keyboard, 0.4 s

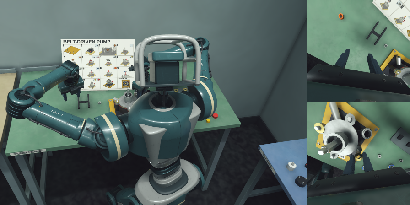R 2 968 1090, 0 100 0, 54 0 84, 23. L -342 920 1005, -14 97 22, 84 0 54, 54. Base. Camera 1082, 5 68 73, 100 -7 0

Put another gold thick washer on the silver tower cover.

R> a4 f2 w2 x9
